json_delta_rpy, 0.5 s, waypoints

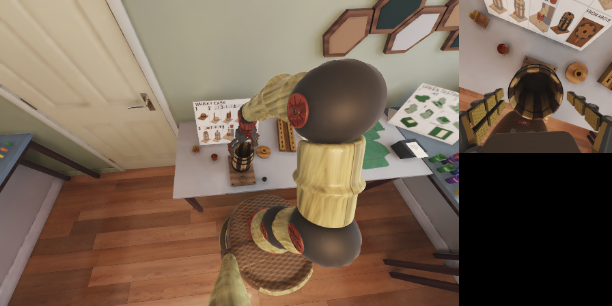R 445 -15 211, 0 0 -100, 23 -97 0, 132. Base. Camera 41 174 942, 48 -13 -87, -26 -97 0

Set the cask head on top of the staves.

{"arm": {"position": {"x": 16.1, "y": -56.4, "z": 38.7}, "rotation": {"roll": 0.0, "pitch": 0.1, "yaw": 0.1}, "grip": 0.54}, "base": {"forward": 0.0, "left": -0.1, "turn_left": 0.0}}
